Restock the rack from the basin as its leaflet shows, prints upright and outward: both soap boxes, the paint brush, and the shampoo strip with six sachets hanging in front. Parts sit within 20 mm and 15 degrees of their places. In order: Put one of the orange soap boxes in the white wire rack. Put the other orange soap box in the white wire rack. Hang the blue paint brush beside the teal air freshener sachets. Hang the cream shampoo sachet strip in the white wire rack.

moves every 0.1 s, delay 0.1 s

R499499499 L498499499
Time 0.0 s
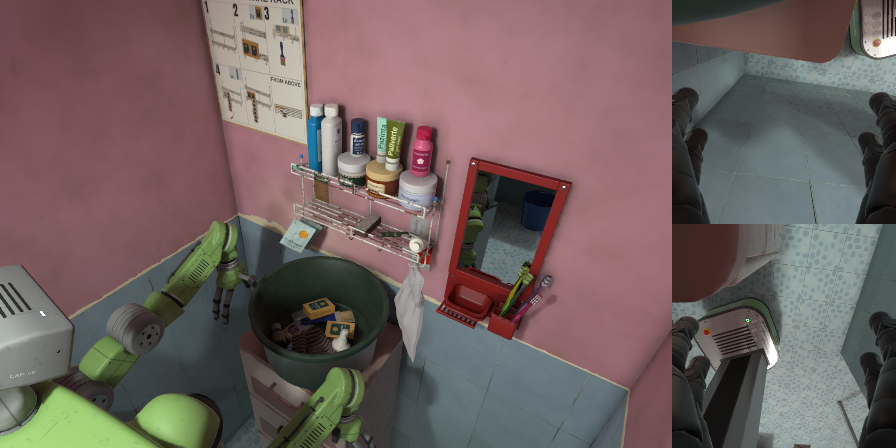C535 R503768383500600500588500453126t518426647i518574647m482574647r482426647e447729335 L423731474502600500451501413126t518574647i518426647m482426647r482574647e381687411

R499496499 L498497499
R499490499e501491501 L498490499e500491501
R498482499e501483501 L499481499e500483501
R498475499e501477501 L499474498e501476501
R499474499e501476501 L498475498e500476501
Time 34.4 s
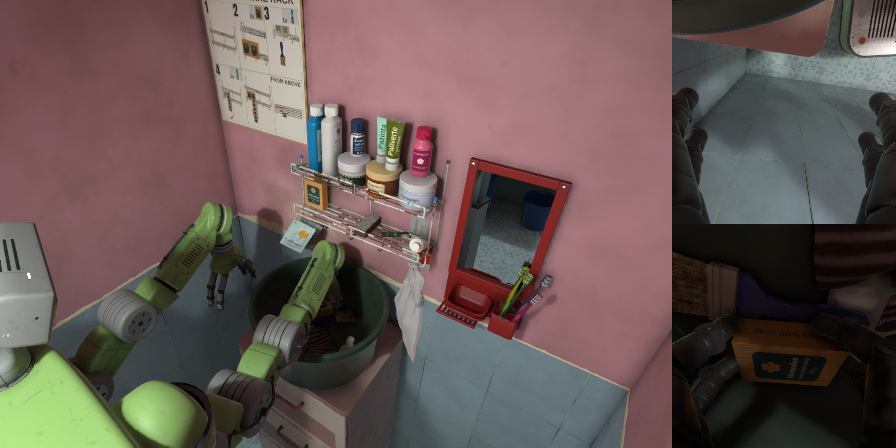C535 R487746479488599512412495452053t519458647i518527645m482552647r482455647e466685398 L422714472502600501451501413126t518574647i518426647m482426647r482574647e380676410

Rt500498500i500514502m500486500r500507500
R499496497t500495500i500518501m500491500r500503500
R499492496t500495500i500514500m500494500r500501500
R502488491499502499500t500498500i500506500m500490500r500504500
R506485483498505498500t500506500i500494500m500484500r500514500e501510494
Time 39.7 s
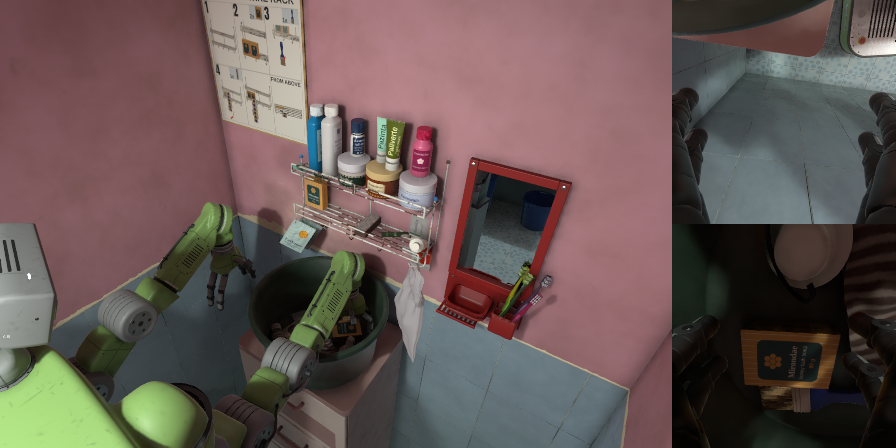C535 R509744456503600498401502484099t519442647i518558646m482558647r482442647e472693389 L422714472502600501451501413126t518574647i518426647m482426647r482574647e380676410

R499491498
R499494498
hold
hold
hold
R499499500501507501500t499505500i500494500m500495500r500506500
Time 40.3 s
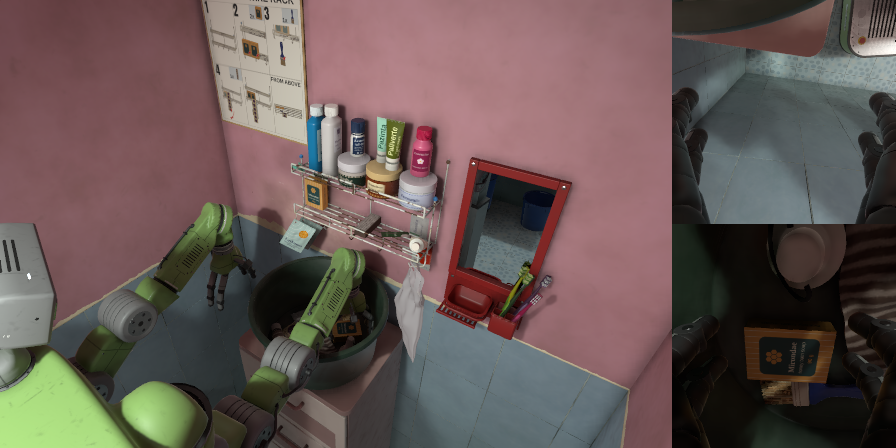C535 R509741455502600498401502484099t519442647i518558646m482558647r482442647e472692388 L422714472502600501451501413126t518574647i518426647m482426647r482574647e380676411

R500499501501516501500t499510500i500488500m500489500r500511500
R501498502502528502500t500510500i500487500m500489500r500512500
R501498504502539502500t500508500i500495500m500490500r500505500
R501498505502546503500t500505500i500496500m500495500r500505500e506489503
R501499505502549504500t500495500i500496500m500497500r500504500e506491503
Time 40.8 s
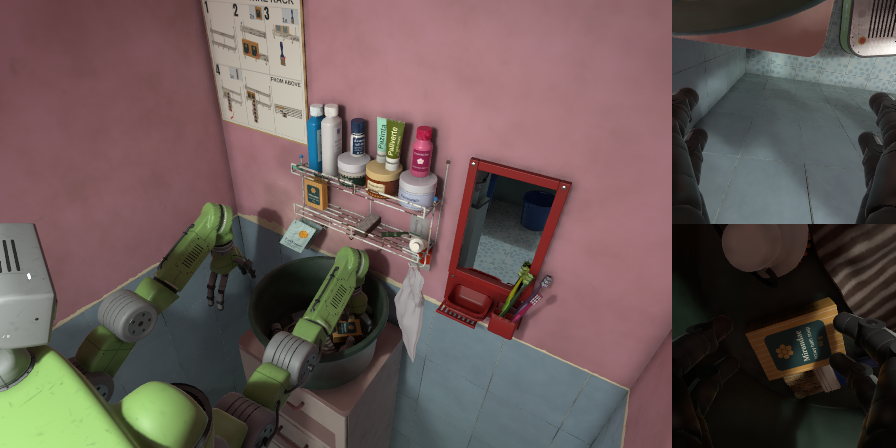C535 R510741458498600501408498538076t518454647i518546646m482545647r482453647e474688389 L422714472502600501451502413126t518574647i518426647m482426647r482574647e380676411

R501499505502550504500t500501500i500486499m500488499r500514499
R501499505501549505500t500500499i500499500m500499500r500501500
R501499505501547505500t500504500i500499500m500498500r500502500
R502498505500544505500i500506500m500505500r500495500
R501498503500534504500t500502500i500504500r500497500e505493502
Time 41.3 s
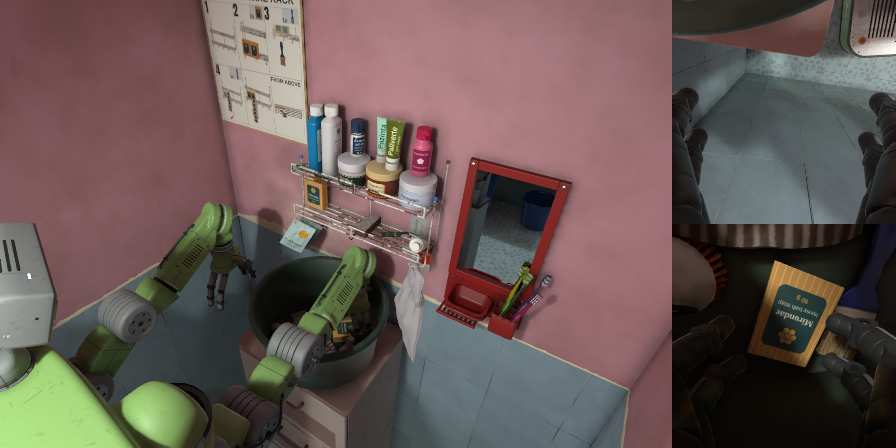C535 R511741461493600506463492593070t518454647i518540646m482541647r482459647e476683390 L422714472502600501451502413126t518574647i518426647m482426647r482574647e380676410

R500498501500523503500
R499499499500511501500
R499498499
hold
hold
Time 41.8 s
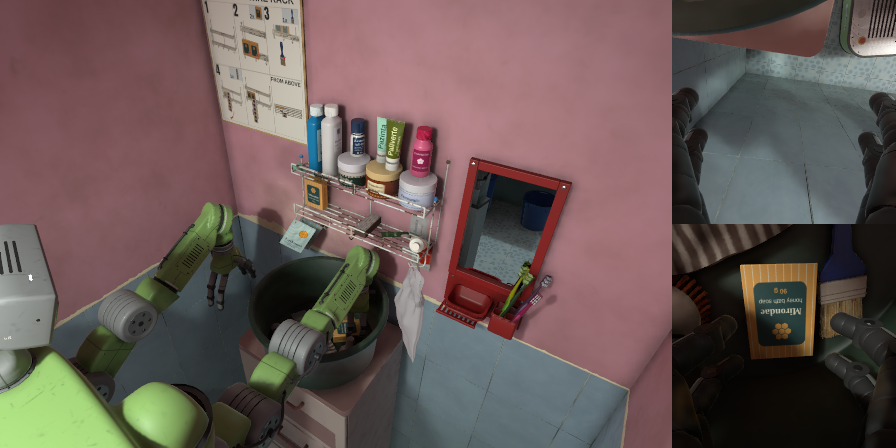C535 R511741462492599507491492599072t518456647i518544646m482543646r482457646e477681390 L422714472502600501451501413126t518574647i518426647m482426647r482574647e380676411

R497504498501500501500
R496510497
R497515497501499501500
R498516498
R498513498
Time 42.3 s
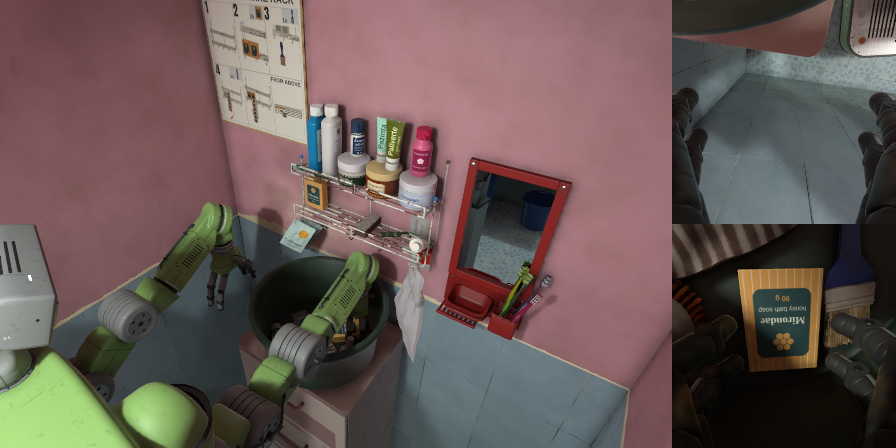C535 R511746462490599508490491599072t518456647i518544646m482543646r482457646e477683390 L422714472502600501451501413126t518574647i518426647m482426647r482574647e380676411

R498508498
R498503498
Re500506500
hold
hold
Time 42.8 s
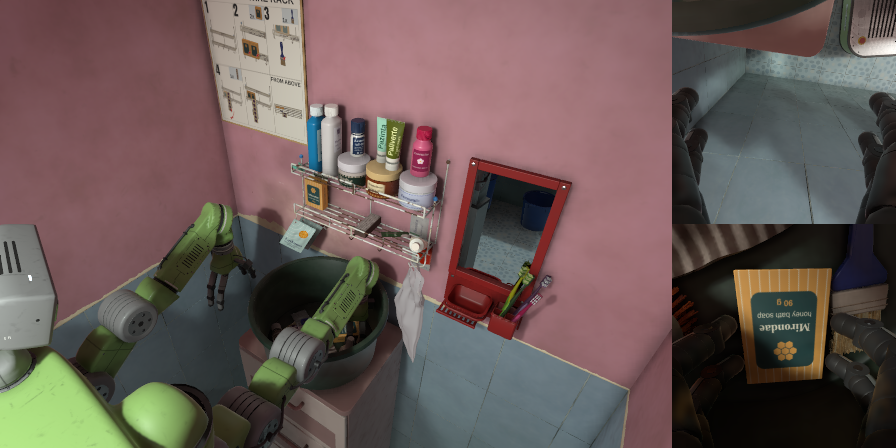C535 R511749462490599509490490599072t518456647i518544646m482543646r482457646e477686390 L422714472502600501451502413126t518574647i518426647m482426647r482574647e380676411

Rt500503500i500497500m500497500r500503500
Rt500509500i500491500m500491500r500508500
Rt500505500i500496500m500497500r500503500
Rt500505499i500491499m500492499r500508499
Rt500512498i500482497m500482497r500518497
Rt500518496i500472494m500473494r500527494
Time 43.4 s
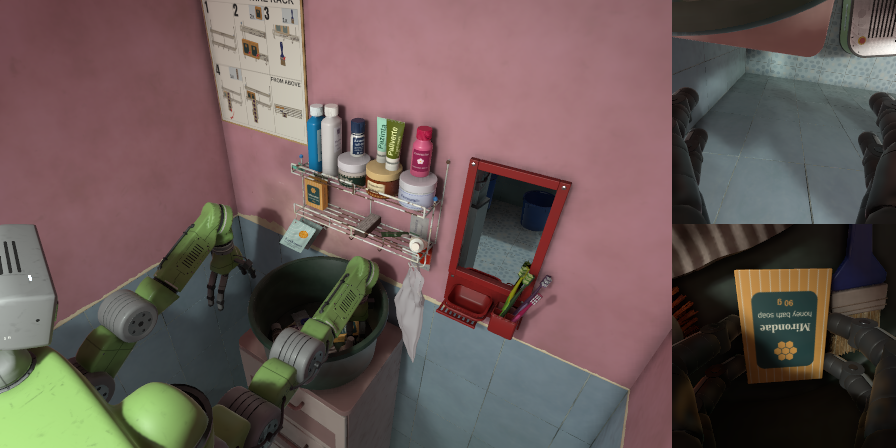C535 R511749462490599509490490599062t518462646i518540646m482539646r482461646e477686389 L422714472502600501451501413126t518574647i518426647m482426647r482574647e380676411

Rt500519496i500472494m500473494r500528494
Rt500519496m500473493
Rr500528493
hold
Rm500473493
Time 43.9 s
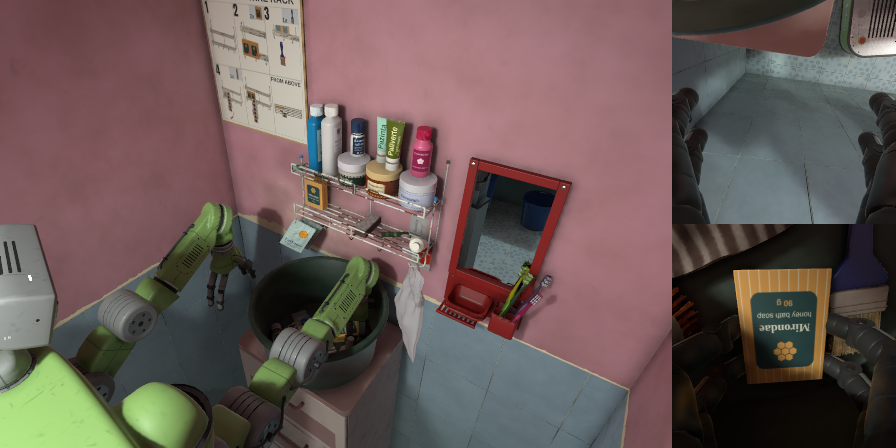C535 R511749462490599509490490599057t518464646i518537646m482536646r482463646e477686389 L422714472502600501451501413126t518574647i518426647m482426647r482574647e380676411

hold
R498495498501500499500
R498489498
R498479499503500498500
R497469499506500497500e495504493
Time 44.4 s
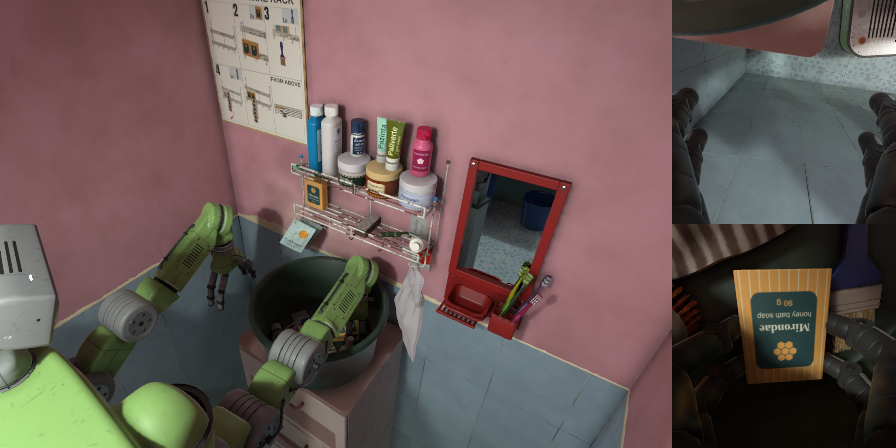C535 R511747462491599510490489599057t518464646i518537646m482536646r482463646e477687389 L422714472502600501451501413126t518574647i518426647m482426647r482574647e380676411

R494459501511498494500e491510487
R490452503515496492500e487512484
R485445504518493490500e485511484
R482442503517490489500e485510487 Le501500503
R480439502514485486500
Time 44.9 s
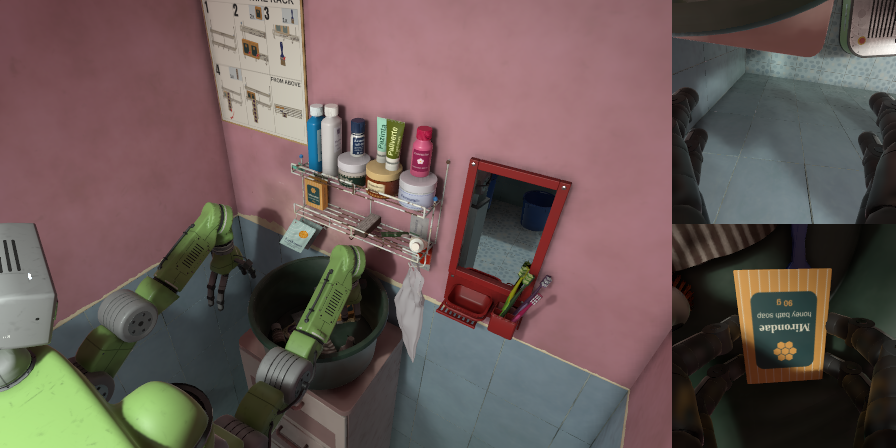C535 R506720465504593536477466591057t518464646i518537646m482536646r482463646e469693380 L422714472502600501451501413126t518574647i518426647m482426647r482574647e380676411

R480437502511482483500
R481437502507479481500
R481437501504477478500
R480438498503477476500
R479439495503479475500
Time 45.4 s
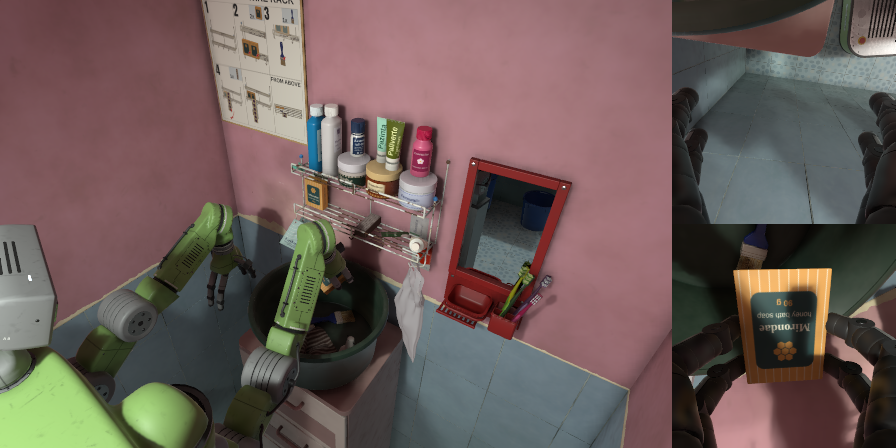C535 R496688466520583552434472570057t518464646i518537646m482536646r482463646e462688380 L422714472502600501451501413126t518574647i518426647m482426647r482574647e380676411

R479441492504482476500
R479443491505485477500
R480444491508490480500
R482445492510495483500
R484448495512499487500
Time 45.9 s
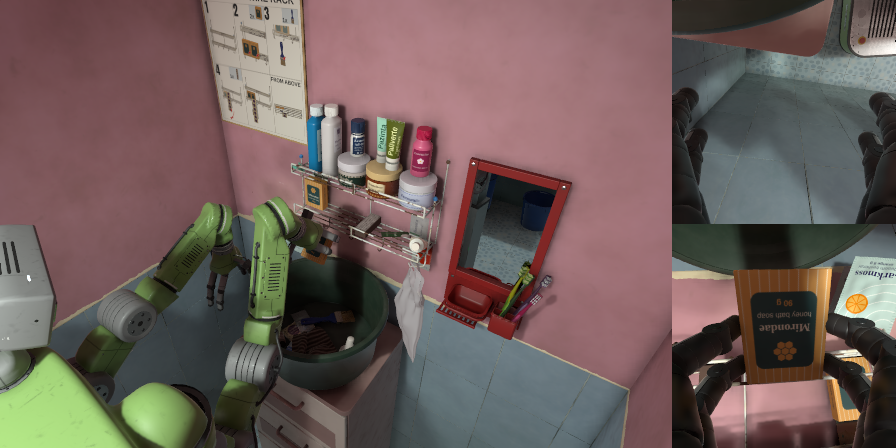C535 R487660463534567565414494551057t518464646i518537646m482536646r482463646e455684382 L422714472502600501451501413126t518574647i518426647m482426647r482574647e380676411

R486452496513502490500
R489462497511503494500
R492474498507502497500
R496487498504501499500
hold
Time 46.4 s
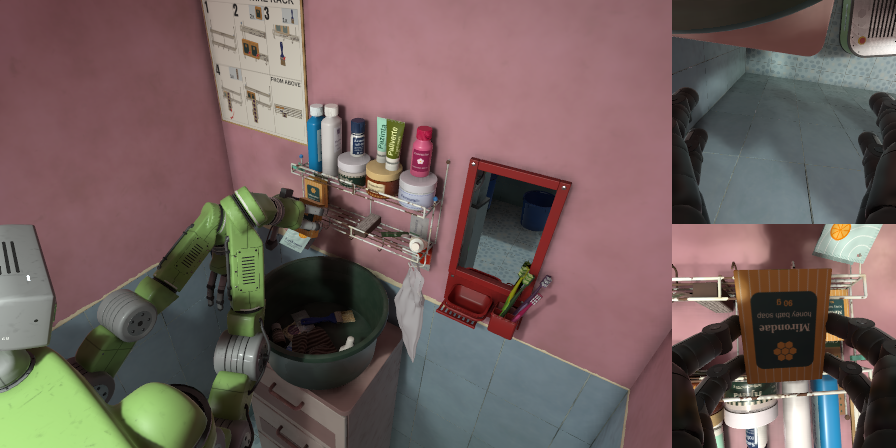C535 R482640462544550574415497552057t518464646i518537646m482536646r482463646e449680385 L422714472502600501451501413126t518574647i518426647m482426647r482574647e380676411

hold
hold
R500499499
R501499500502500498500
R502500503505500496500
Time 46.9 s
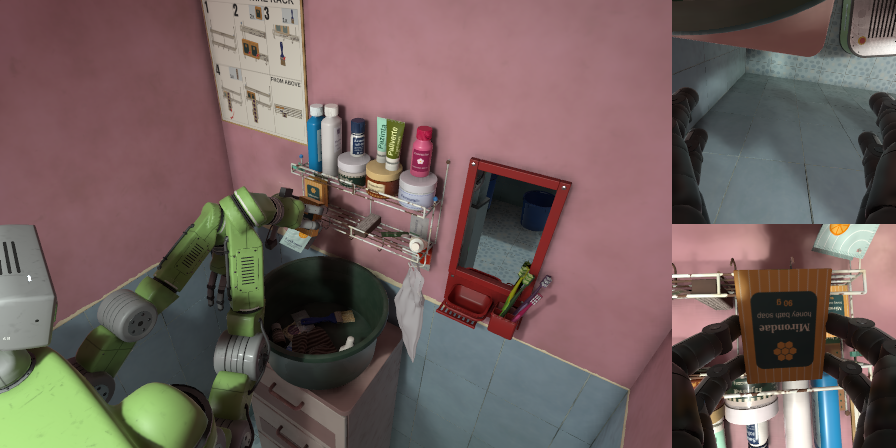C535 R482640462544549575415497552057t518464646i518537646m482536646r482463646e449680386 L422714472502600501451501413126t518574647i518426647m482426647r482574647e380676411

R505501508511499493500
R509502513517499489500
R512503516520499486500
R513503517521499484500
R514502517518499487500
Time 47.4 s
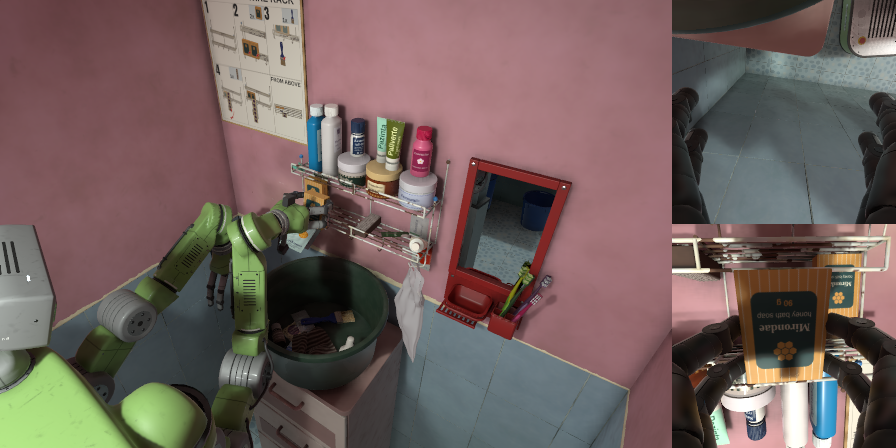C535 R487640469549522584414499550057t518464646i518537646m482536646r482463646e449694385 L422714472502600501451501413126t518574647i518426647m482426647r482574647e380676411

R514502518512500491500
R515501520
R515502522500500501500
R515504522497500503500
R515508520
